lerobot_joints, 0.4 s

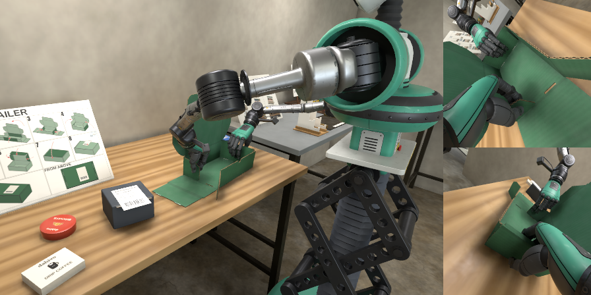R joints 40 31 -49 71 -86 66 101, 475 -95 816, 0 18 -98, -3 98 18, 24, tips 16 33 124, 21 71 126, 4 72 125, -13 71 122, -27 69 110. L joints 74 45 -104 78 124 -37 -91, 510 160 825, 24 -1 -97, 6 100 1, 0, tips 15 -40 123, 23 -52 125, 6 -51 122, -10 -43 56, -22 -42 51. Torso joints 333. Base. Camera -142 920 1308, 54 -76 -36, -80 -60 6
{"right_j1.pos": 39.8, "right_j2.pos": 31.4, "right_j3.pos": -49.4, "right_j4.pos": 70.6, "right_j5.pos": -85.7, "right_j6.pos": 65.7, "right_j7.pos": 100.6, "right_grip.pos": 25, "right_thumb_x.pos": 15.5, "right_thumb_y.pos": 32.6, "right_thumb_z.pos": 124.4, "right_index_x.pos": 20.6, "right_index_y.pos": 70.6, "right_index_z.pos": 125.9, "right_middle_x.pos": 4.2, "right_middle_y.pos": 72.5, "right_middle_z.pos": 125.1, "right_ring_x.pos": -12.7, "right_ring_y.pos": 70.7, "right_ring_z.pos": 121.9, "right_little_x.pos": -27.4, "right_little_y.pos": 69.5, "right_little_z.pos": 109.6, "left_j1.pos": 74.4, "left_j2.pos": 45.3, "left_j3.pos": -103.8, "left_j4.pos": 77.5, "left_j5.pos": 123.6, "left_j6.pos": -37.1, "left_j7.pos": -90.6, "left_grip.pos": 0, "left_thumb_x.pos": 15.0, "left_thumb_y.pos": -40.3, "left_thumb_z.pos": 122.9, "left_index_x.pos": 23.3, "left_index_y.pos": -52.2, "left_index_z.pos": 125.2, "left_middle_x.pos": 5.9, "left_middle_y.pos": -50.9, "left_middle_z.pos": 122.5, "left_ring_x.pos": -9.9, "left_ring_y.pos": -42.8, "left_ring_z.pos": 55.8, "left_little_x.pos": -21.9, "left_little_y.pos": -41.8, "left_little_z.pos": 50.6, "t1.pos": 332.6, "forward.pos": 0.0, "left.pos": 0.0, "turn_left.pos": 0.0}

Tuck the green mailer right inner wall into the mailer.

{"right_j1.pos": 40.8, "right_j2.pos": 31.8, "right_j3.pos": -50.8, "right_j4.pos": 71.4, "right_j5.pos": -88.2, "right_j6.pos": 65.6, "right_j7.pos": 103.3, "right_grip.pos": 19, "right_thumb_x.pos": 15.2, "right_thumb_y.pos": 38.9, "right_thumb_z.pos": 124.4, "right_index_x.pos": 20.4, "right_index_y.pos": 69.7, "right_index_z.pos": 125.6, "right_middle_x.pos": 4.3, "right_middle_y.pos": 72.1, "right_middle_z.pos": 125.0, "right_ring_x.pos": -12.6, "right_ring_y.pos": 70.2, "right_ring_z.pos": 121.7, "right_little_x.pos": -27.6, "right_little_y.pos": 68.1, "right_little_z.pos": 109.5, "left_j1.pos": 73.4, "left_j2.pos": 44.4, "left_j3.pos": -103.7, "left_j4.pos": 75.8, "left_j5.pos": 124.2, "left_j6.pos": -37.7, "left_j7.pos": -91.6, "left_grip.pos": 0, "left_thumb_x.pos": 21.7, "left_thumb_y.pos": -78.6, "left_thumb_z.pos": 100.2, "left_index_x.pos": 18.5, "left_index_y.pos": -31.7, "left_index_z.pos": 114.0, "left_middle_x.pos": 4.5, "left_middle_y.pos": -34.5, "left_middle_z.pos": 112.9, "left_ring_x.pos": -10.1, "left_ring_y.pos": -43.0, "left_ring_z.pos": 55.7, "left_little_x.pos": -21.2, "left_little_y.pos": -41.0, "left_little_z.pos": 51.0, "t1.pos": 332.1, "forward.pos": 0.0, "left.pos": 0.0, "turn_left.pos": 0.0}
